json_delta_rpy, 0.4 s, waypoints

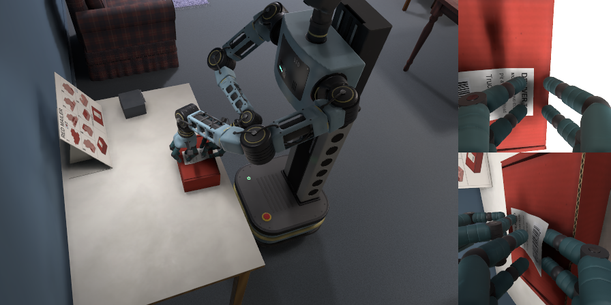R 416 0 737, 77 -7 -64, -64 5 -77, 14, tips 19 -14 131, 19 15 132, -19 14 131, -19 -15 131. L 506 -8 730, 12 -1 -99, 99 -7 12, 17, tips 19 17 131, 19 -17 131, -19 -16 131, -19 16 131. Base. Camera 675 832 1839, -24 -57 -79, -94 33 5

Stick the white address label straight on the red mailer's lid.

{"right": {"position": {"x": -1.2, "y": 0.1, "z": 0.1}, "rotation": {"roll": 0.1, "pitch": 0.2, "yaw": -0.1}, "thumb": {"thumb_x": 0.0, "thumb_y": 0.5, "thumb_z": 0.0}, "index": {"index_x": 0.0, "index_y": -0.5, "index_z": -0.7}, "middle": {"middle_x": 0.0, "middle_y": 0.2, "middle_z": 0.1}, "ring": {"ring_x": 0.0, "ring_y": 0.2, "ring_z": -0.1}}, "left": {"position": {"x": -1.1, "y": 0.2, "z": -9.0}, "rotation": {"roll": 0.3, "pitch": 0.4, "yaw": 0.2}, "grip": 0.24, "thumb": {"thumb_x": 0.0, "thumb_y": -0.4, "thumb_z": 0.2}, "index": {"index_x": 0.0, "index_y": -9.0, "index_z": 2.7}, "middle": {"middle_x": 0.0, "middle_y": -11.0, "middle_z": 3.0}, "ring": {"ring_x": 0.0, "ring_y": -0.1, "ring_z": 0.6}}, "base": {"forward": 0.4, "left": -0.2, "turn_left": 0.0}}
